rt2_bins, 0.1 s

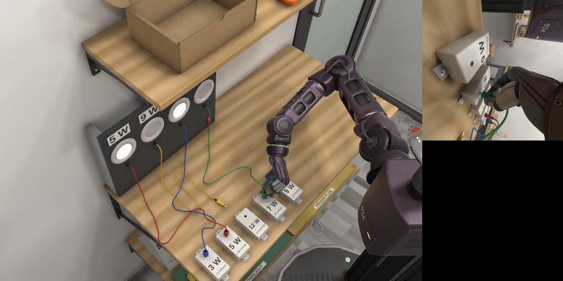R 352 -150 55, 62 49 -61, -62 78 0, 2, tips 13 29 104, 14 48 105, 6 38 53, -8 36 47, -18 35 43. Base. Camera 531 448 1132, -2 -59 -81, -100 2 1

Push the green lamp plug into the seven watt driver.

0 128 128 127 132 131 128 255 128 131 127 128 125 127 128 128 128 128 128 128 128 128 128 128 128 128
